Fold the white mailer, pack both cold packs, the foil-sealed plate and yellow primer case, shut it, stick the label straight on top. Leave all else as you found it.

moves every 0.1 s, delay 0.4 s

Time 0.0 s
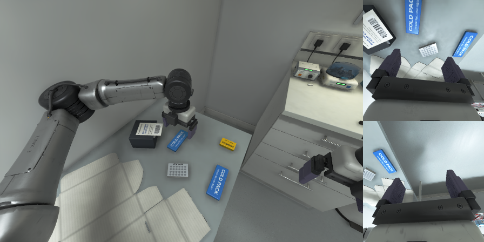C546 R584581272500600500583500444094e617547199 L498595329500600500583500444094e418561326 E534545

hold
B500497506
B500488520
B500477538
B500468553
B498464561
B496464561
B496468553
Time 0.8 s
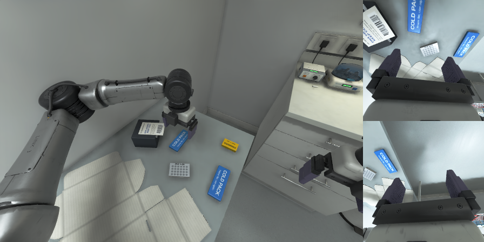C546 R584581272500600500583500444094e617547197 L498595329500600500583500444094e419561328 E534545

B496477539
B497488520
B499497508
B501501510
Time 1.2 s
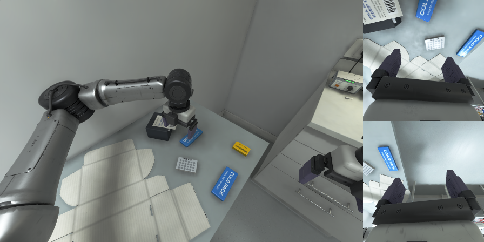C546 R584581272500600500583500444094e616547197 L498595329500600500583500444094e419561329 E534545

B501501521
B500500532
B499498542
B499497552
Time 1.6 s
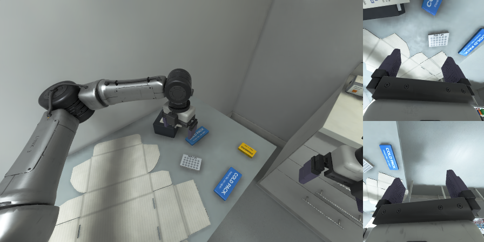C546 R584581272500600500583500444094e617547198 L498595329500600500583500444094e418561327 E534545

B499497560
B499497567
B499497573
B498497578
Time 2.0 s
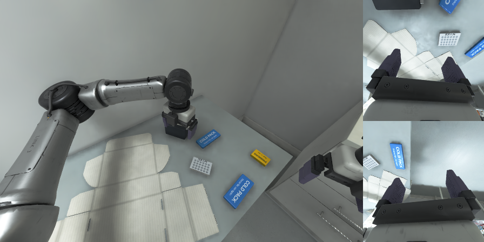C546 R584581272500600500583500444094e617547196 L498595329500600500583500444094e420561328 E534545

B498497580
B498497581
B498497582
B498498581
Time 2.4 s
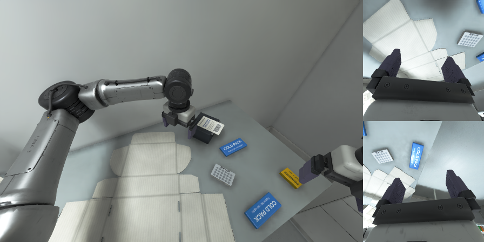C546 R584581272500600500583500444094e617547195 L498595329500600500583500444094e421561328 E534545

B497498579
B497498575
B498498569
B498498563
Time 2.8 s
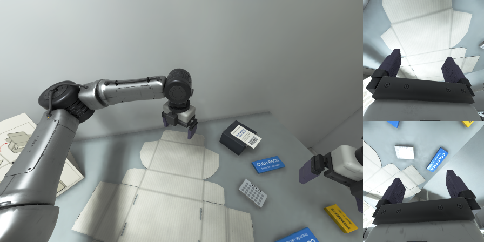C546 R584581272500600500583500444094e617547195 L498595329500600500583500444094e421561328 E534545

B498499556
B498499547
B499499537
B499500527
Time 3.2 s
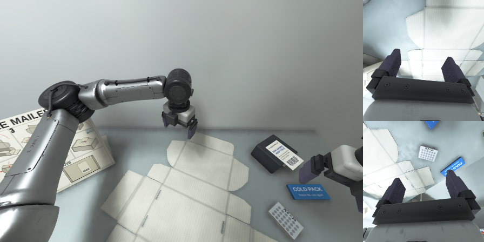C546 R584581272500600500583500444094e617547196 L498595329500600500583500444094e421561328 E534545

B499500517
hold
hold
hold
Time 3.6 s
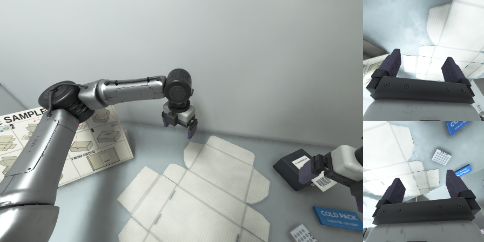C546 R584581272500600500583500444094e617547197 L498595329500600500583500444094e419561327 E534545

hold
hold
hold
hold
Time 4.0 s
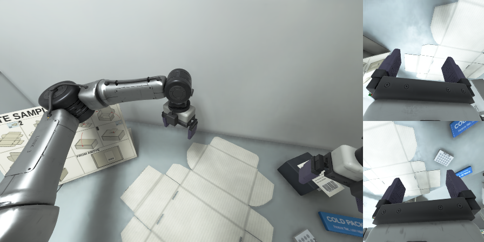C546 R584581272500600500583500444094e617547199 L498595329500600500583500444094e418561326 E534545

hold
Re501498500 Le500498500
R500501500e501496500 L500501500e499496500
Re501495500 Le499495500
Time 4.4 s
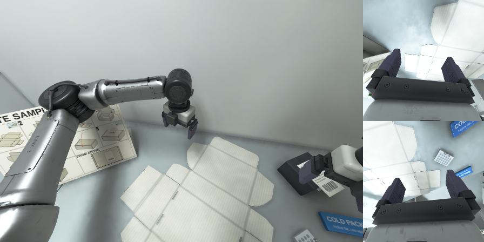C546 R584581272500600500583500444094e617547199 L498595329500600500583500444094e418561326 E534545

Re502495500 Le499495500
Re502494500 Le499494501
Re502493500 Le499493500
Re502493500 Le499492500
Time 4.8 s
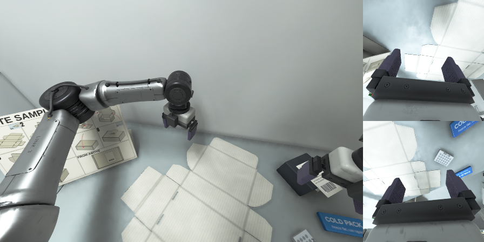C546 R584583272500600500583500444094e617548199 L498597329500600500583500444094e418562326 E534545

Re502491500 Le499491500
Re502490500 Le499490500
Re502490500 Le499490500
Re502490500 Le499490500
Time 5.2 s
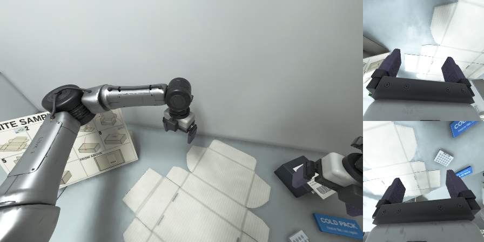C546 R584589272500600500583500444094e618551198 L498602329500600500583500444094e417565327 E534545

Re502489500 Le499489500
Re502489501 Le499489500
Re502489501 Le500488500
Re502488501 Le500487500
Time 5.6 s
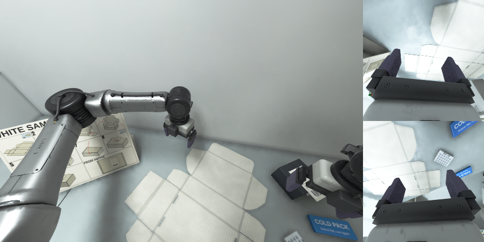C546 R584596272500600500583500444094e619555198 L499610329500600500583500444094e417568327 E534545

R500501500e501488501 Le500487500
Re501489501 Le500489500
Re501489501 Le500489500
Re501489501 Le501488500
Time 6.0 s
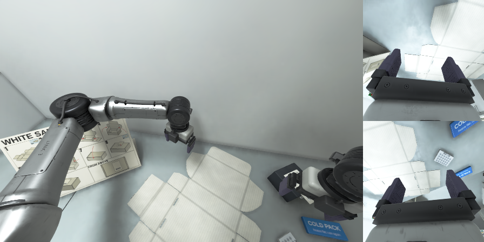C546 R584605272500600500583500444094e620559199 L498619329500600500583500444094e417573327 E534545

Re501489501 Le501488500
Re501489501 Le501487500
Re500488501 Le501487499
Re500488502 Le501487499
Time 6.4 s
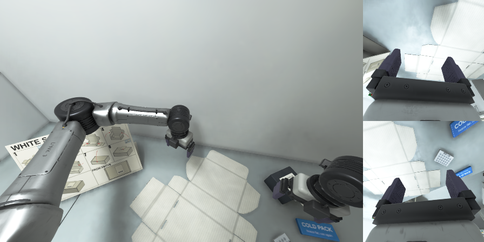C546 R584614272500600500583500444094e620563199 L498628329500600500583500444094e417576327 E534545

Re500488502 Le501487499
Re500488502 Le502487499
Re500487502 Le502487499
Re499487502 Le503487499
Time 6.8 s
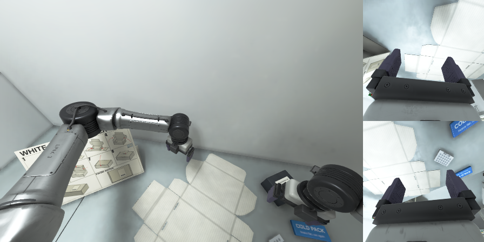C546 R584624272500600500583500444094e620568200 L498637329500600500583500444094e417581327 E534545

R500499500e499489502 Le502488499
Re499491501 Le502490499
Re499492501 Le501492499
Re499493501 Le502492500
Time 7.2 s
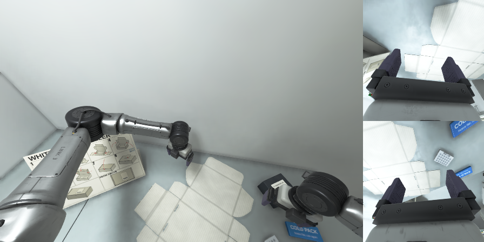C546 R584634272500600500583500444094e620573201 L498647329500600500583500444094e418585327 E534545

Re499493501 L500499500e502492500
R500499500e499494501 Le501493500
Re499494501 Le501494499
hold
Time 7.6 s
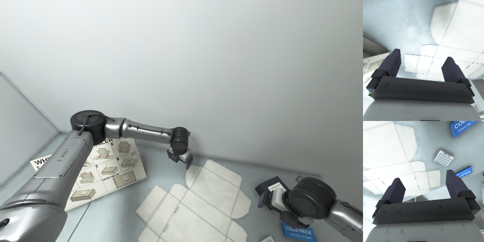C546 R584642272500600500583500444094e620577201 L498656329500600500583500444094e419589326 E534545

R500499500 L500499500
Re500497500 Le501497500
hold
hold
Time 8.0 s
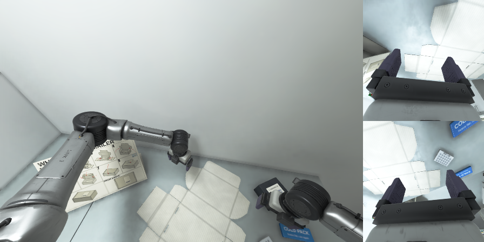C546 R584646272500600500583500444094e620579202 L498660329500600500583500444094e420591326 E534545

hold
hold
hold
hold
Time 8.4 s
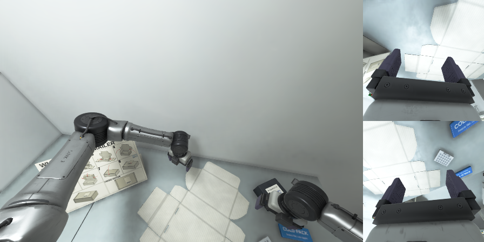C546 R584648272500600500583500444094e620579202 L499661329500600500583500444094e420591326 E534545

E488506
E462520
E427538
E397553
E382561
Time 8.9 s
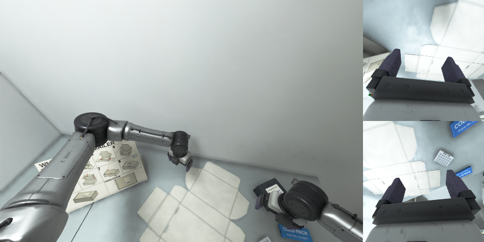C546 R584648272500600500583500444094e620579202 L498661329500600500583500444094e420591326 E534545

E385559
E408548
E443530
hold
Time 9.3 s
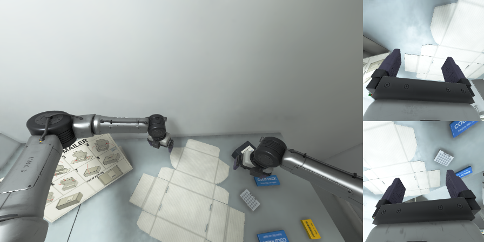C555 R567644297500600500596500471094e622576241 L468658326500600500596500471094e395587300 E516554

hold
hold
hold
hold
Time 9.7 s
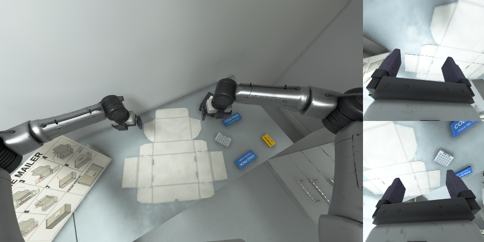C566 R537640320500600500600500508094e609572288 L435654311500600500600500508094e376584260 E495565

hold
R500507495500500501460 L501503495500500499460
R500515489500500501460 L503508490500500499460
R500526481499500502460 L505514483500500498460
R500532477500500503460 L507518478500500497500
R500535474500500503460 L507520475500500497460
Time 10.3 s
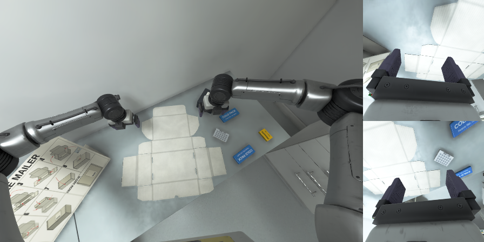C566 R535640321500600500600500510094e608572290 L433654310500600500599500510094e375583258 E494566

R499536473500500503466 L507521473500500497460
R499536474499500503500e503520494 L507520475501500497465
R500534476499500503500e502516495 L507518477501500497500
R500527481500500502500e502515495 L506515482
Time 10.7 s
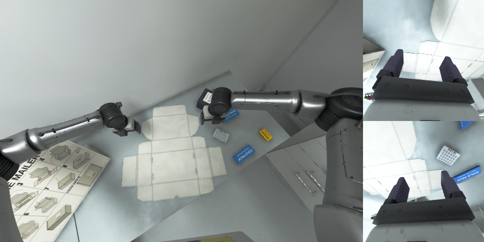C566 R535652313496600500599504510069e610577288 L436660303504600500599496510079e374586255 E494566

R500520486500500502500e500513496 L504511487500500498500
R500510492 L502505493
R500503498
hold
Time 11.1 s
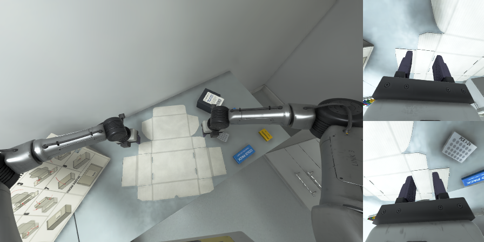C566 R535666303492600499599508510040e611586286 L439668293507600501599493510043e372591251 E494566

hold
R499511499 L501512500
R498525499 L501525499
R497539498500499500500 L501539497e510517504
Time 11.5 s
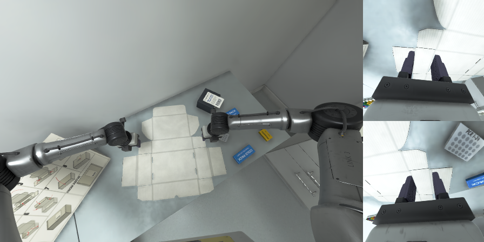C566 R535670300491600499599509510040e611589285 L439670290509600501599491510039e371593249 E494566

R495546498 L500546497500499500500e512520504
R495544499 L500544498
R496536499 L501536498
R498524499 L502524499
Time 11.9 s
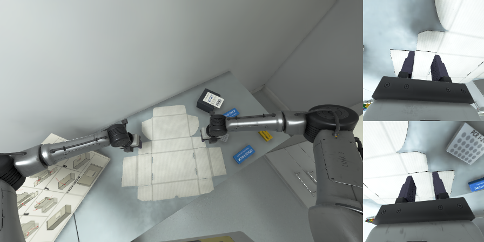C566 R535677300491600499599509510040e610592285 L440677290509600501599491510039e373595249 E494566

R499513500 L501513500
R499505501 L501505501
hold
L500503500
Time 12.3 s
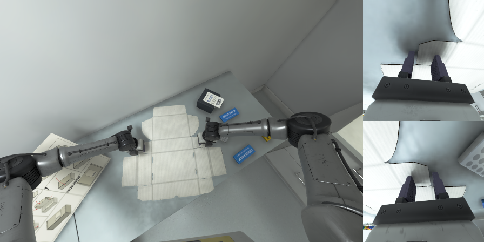C566 R533694299491600499599509511040e604602284 L440694289509600501599491511039e377604250 E494566

hold
hold
R497503500 L503503501
R495502500 L505502502500501499500
R494501499 L508501503
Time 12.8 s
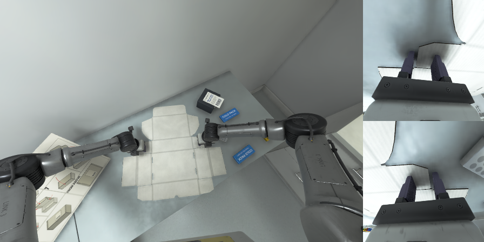C566 R533695299492600499599508510040e603604284 L440695289508600501599492511039e379605251 E494566

R492500499500500502500 L510500504
R494496499e497497503 L507496503
R496491499 L504492501
R495486499 L505486501
R494484499 L506483501
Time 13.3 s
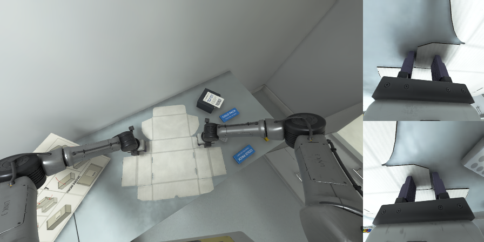C566 R532695299493600499599507510041e602604284 L441695289507600501599493511039e379606252 E494566

R492483499 L508482501
R492484499500500502500 L508485501
R499492500499500505500 L501493500501500495500e494494497
R507502501499500509500 L493502499501500491500
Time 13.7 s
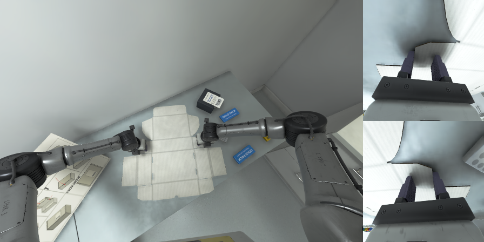C566 R531692299492600499599508510041e602602285 L442693290508600501599492510041e379605252 E494566

R511509501499500511500 L489508499501500489500
R510512501499500511500 L490512499501500489500
R505513500499500510500 L495513500501500490500
R499512500499500508500 L500512500501500492500
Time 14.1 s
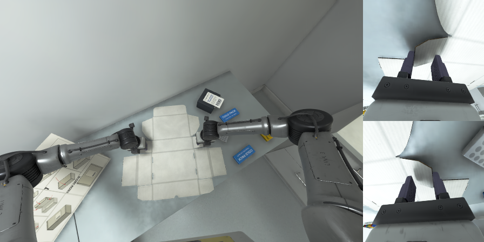C566 R530687298490599499599510510040e604600285 L444687290510600501599490510040e378602252 E494566

R493508499500500505500 L507508500501500495500
R489502499 L511502501
R490494499e494497505 L511493502
R491487500 L509487502
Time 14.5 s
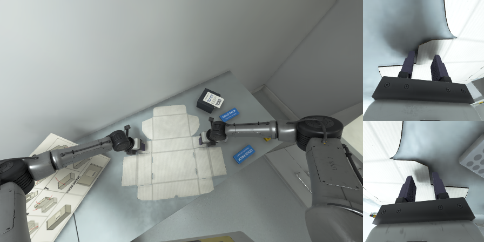C566 R533692299475597497596525510040e610602280 L440692290525597502596475510039e374603246 E494566

R486479499500500502500 L514480502500500498500
R480476497499500504500 L521476502501501495500
R471475496499499508500 L529474503501501492500
R467475496499500510500 L533476503501500491500e504497508
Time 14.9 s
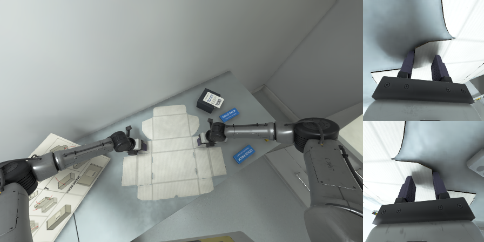C566 R531693298472596497595528509042e609603280 L443693290528596503595472510041e375604246 E494566

R461482496499500509500 L539482504501500491500e511502513
R457492496499500507500 L542492504500500493500e518509516
R458506495 L542506504500500496500e524516517
R462517496 L538517503
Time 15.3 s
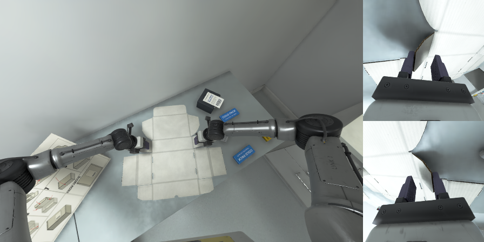C566 R524684298467594497594533509040e609601282 L450684291533594503594467509039e375602248 E494566

R472523496 L528523502
R481524497 L518524501
R490523499e485512499 L510523501
R495518499e490508499 L506519500
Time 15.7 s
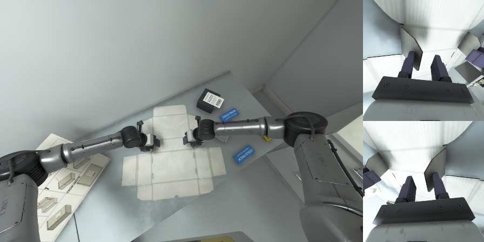C566 R507680296458591496590542509040e600604285 L467680292542591504590458509039e382606254 E494566

R501502500e500499501 L500502500
R505487500 L495487499
R514474501 L486474498
R524466503500500500500 L476466498500500500500
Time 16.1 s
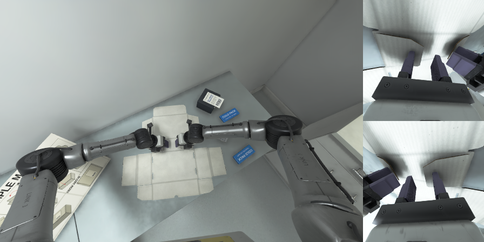C566 R498690295458591496590542509040e589611286 L475690293542591504590458509039e390613257 E494566

R534464504501500496500 L466464496499500504500e471469491
R542465502501500492500 L459465493499500508500
R550475497501500490500e536470493 L451475487499500510500
R556488490500500489500e537476487 L447488479499500511500
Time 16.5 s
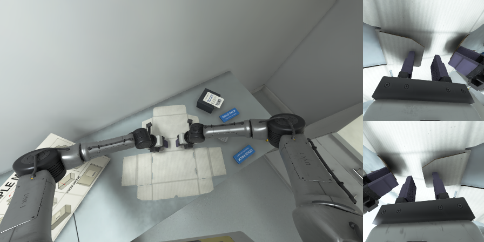C566 R502683295458591496590542509040e596606286 L472683292542591504590458509039e384608255 E494566

R557500481500500490500e535484482 L449499470499500510500
R554507474500500490500 L453506464499500509500
R551512470501500491500 L457513459498500509500
R548516467501500492500 L461517458498500508500
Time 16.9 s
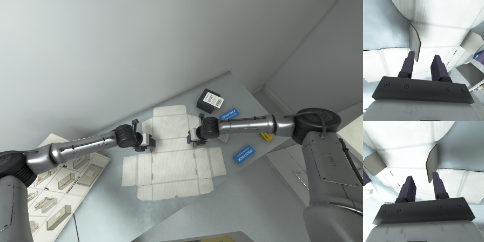C566 R517672296466594497594534509040e607597285 L456672290533594504594466509039e375598250 E494566

R546519466501499492500 L463520458499500508500
R542522468500500492500 L465522461499500507500
R528527478500500494500 L476526473499500506500
R514528489e499511496 L488528486e502508498
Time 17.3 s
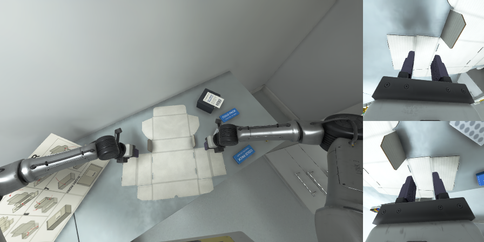C566 R540673286480598498597520509040e622592276 L436673276520598502597480510039e364593236 E494566

R505519498500500498500 L497519496500500502500
hold
hold
hold
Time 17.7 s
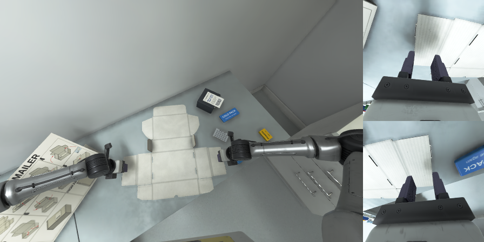C567 R556683273490599499599510510040e631594266 L422683260510599501599490510039e359592224 E494566

R499510499 L501510502
R498520499 L502520504500501500500
R497521499 L502521502
R497514500 L502515501
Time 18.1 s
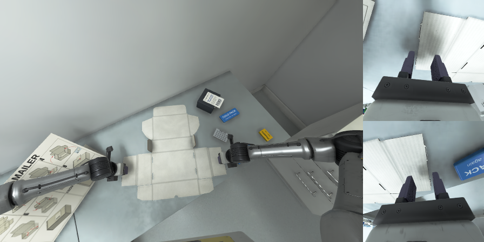C566 R558687273492600499599509510040e629596266 L421687259508600501599491510039e360594225 E494566

R496507499 L504507501
R494502499 L506502501
R493501499 L508501501
R492500499 L507500500
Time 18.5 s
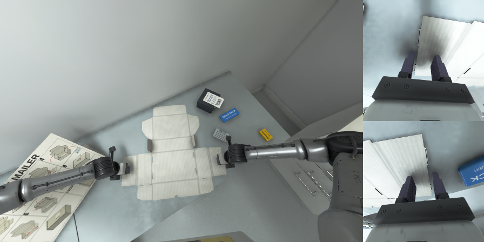C566 R557694272492600499599508510040e627600266 L422694260509600501599491509039e362598227 E494566

R494496500500500501500 L506496500
R494490499 L506490500
R492484499 L508485500
R490481500e501491504 L510481501
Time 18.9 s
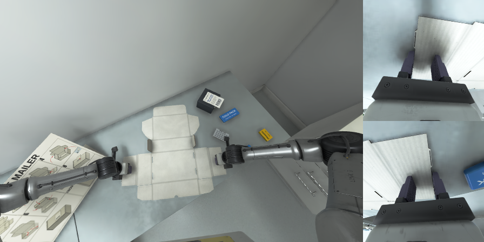C566 R555695272492600499599508510041e625602267 L424695260508600501599492509040e363600229 E494566

R487478499e499491506 L514478501
R483477499e497493507 L517477502
R479478498e494497508 L521479502
R476481498e490500510 L524481502
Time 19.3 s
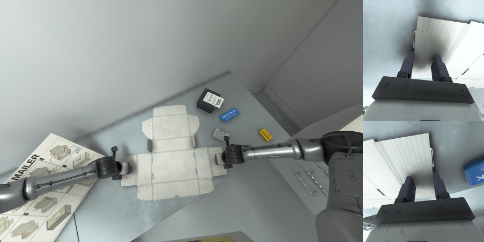C566 R555692272493600499599507509042e626601267 L424692260507600501599493510042e362598228 E494566

R475486498e488502511 L525486502
R479492499 L522491502
R494501500 L507501500
R511509502 L490509499
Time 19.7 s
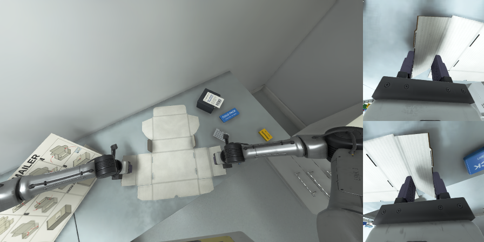C566 R550683272494600499599506509042e625598270 L428683260506600500599494510042e362596230 E494566

R524510502500500503500 L476511496501501497500
R528507498 L473507492
R521500478500500502500 L483500475500500498500e487487476
R508496458 L500496457
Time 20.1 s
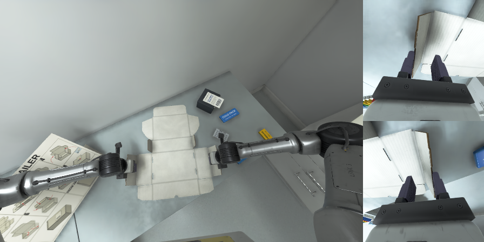C566 R544678271493600499599507509041e622598273 L435678261507600500599493510040e364597233 E494566

R494498448e502514490 L516497449
R485501448e490523497 L526501451
R476506455500500499500e478533504 L532507461500500501500
R472512462e470538506 L534512469
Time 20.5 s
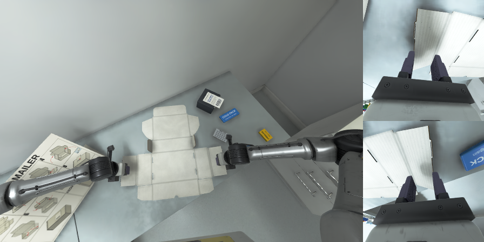C566 R554681268490600499599510509040e630596265 L426681256510600501599490509039e359593224 E494566

R473518478500500499500 L531517484
R478519494 L522519498
R488513503 L512514505
R496505503
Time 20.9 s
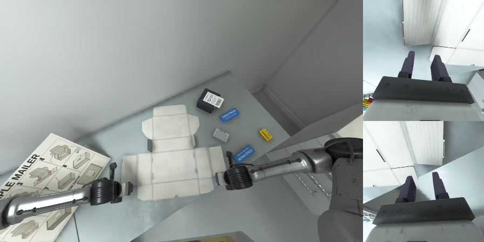C566 R548681247490600499599510509040e627605263 L435681237509600501599491509039e360598220 E494566

hold
hold
R500510500 L501510501
R499519500 L503519501
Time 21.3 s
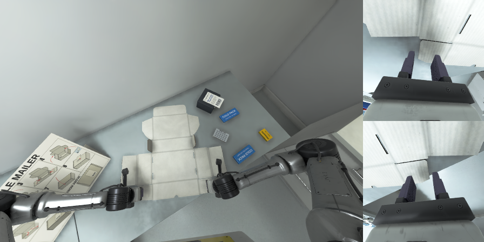C566 R539688242492600499599509509040e617616265 L445688233509600501599491509039e366609225 E494566

R499519499 L503519499
R498513499 L502514499
R496507500 L503507501
R495502500 L505502501
